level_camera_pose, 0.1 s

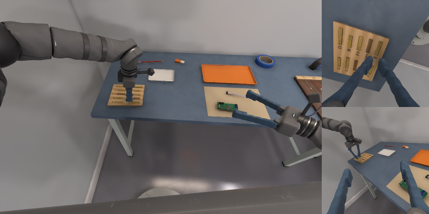R 300 430 326, -75 18 63, 65 14 74, 124. L -154 560 466, -16 99 1, 10 3 -99, 14. Camera 617, 0 81 59, 100 0 0
R575607332425518563565514574124 L461640367484599501510503401014

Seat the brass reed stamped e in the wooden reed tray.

L457628365497600507539508408054
